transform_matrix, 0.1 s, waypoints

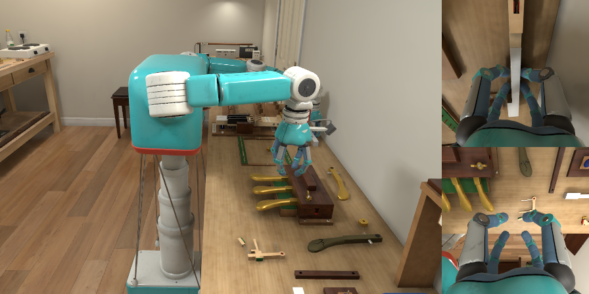R 363 -525 1069, -1 0 -100, -70 -71 0, 36, tips 0 -25 123, 25 0 123, 0 24 123, -24 0 123. L 628 203 867, 9 0 -100, 70 71 7, 27, tips 0 19 122, 20 0 123, 0 -20 123, -19 0 122. Base. Camera 181 -1276 1460, 1 91 -41, 100 0 2
right matrix: 0.711 -0.703 -0.007 0.363 -0.703 -0.711 0.003 -0.525 -0.007 0.003 -1.000 1.069; gripper: 0.036; thumb: 0.000 -0.025 0.123; index: 0.025 0.000 0.123; middle: 0.000 0.024 0.123; ring: -0.024 0.000 0.123
left matrix: -0.707 0.701 0.093 0.628 0.704 0.710 0.000 0.203 -0.066 0.066 -0.996 0.867; gripper: 0.027; thumb: 0.000 0.019 0.122; index: 0.020 0.000 0.123; middle: 0.000 -0.020 0.123; ring: -0.019 0.000 0.122
base: 0.000 0.000 0.000

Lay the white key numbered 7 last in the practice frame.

right matrix: 0.709 -0.705 -0.008 0.363 -0.705 -0.709 0.002 -0.525 -0.007 0.005 -1.000 1.068; gripper: 0.035; thumb: 0.000 -0.024 0.123; index: 0.025 0.000 0.122; middle: 0.000 0.025 0.123; ring: -0.025 0.000 0.123
left matrix: -0.707 0.701 0.093 0.629 0.704 0.710 0.000 0.203 -0.066 0.066 -0.996 0.879; gripper: 0.049; thumb: 0.000 0.031 0.123; index: 0.031 0.000 0.123; middle: 0.000 -0.031 0.123; ring: -0.031 0.000 0.123
